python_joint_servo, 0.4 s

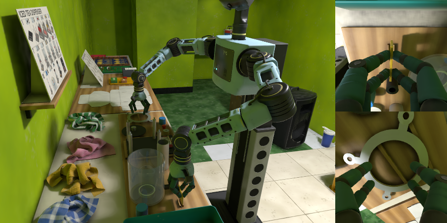R joints 81 60 -113 85 -92 60 -120, 471 -369 850, -1 1 -100, 83 -56 -1, 61, tips 19 -39 131, 19 39 131, -19 38 131, -19 -39 131. L joints 72 73 -102 98 -101 61 28, 417 389 851, 0 0 -100, 100 -2 0, 0, tips 18 8 130, 19 -7 131, -19 -8 131, -19 7 131. Torso joints 774. Base. Camera 640 1082 1484, -21 -89 -40, -97 23 2
right.servo_j([1.419, 1.055, -1.969, 1.491, -1.601, 1.039, -2.092])
right.gripper.move(0.061)
right.move_thumb(0.019, -0.039, 0.131)
right.move_index(0.019, 0.039, 0.131)
right.move_middle(-0.019, 0.038, 0.131)
right.move_ring(-0.019, -0.039, 0.131)
left.servo_j([1.252, 1.276, -1.788, 1.715, -1.760, 1.068, 0.481])
left.gripper.move(0.000)
left.move_thumb(0.018, 0.008, 0.130)
left.move_index(0.019, -0.007, 0.131)
left.move_middle(-0.019, -0.008, 0.131)
left.move_ring(-0.019, 0.007, 0.131)
torso.move(0.774)
base.move(0.000, 0.000, 0.000)

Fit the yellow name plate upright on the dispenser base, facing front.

right.servo_j([1.396, 1.034, -1.969, 1.452, -1.598, 1.015, -2.165])
right.gripper.move(0.062)
right.move_middle(-0.019, 0.039, 0.131)
left.servo_j([1.335, 1.376, -1.718, 2.047, -1.793, 1.259, 0.692])
left.move_thumb(0.019, -0.006, 0.123)
left.move_index(0.019, 0.016, 0.117)
left.move_middle(-0.019, 0.013, 0.118)
left.move_ring(-0.019, -0.017, 0.117)
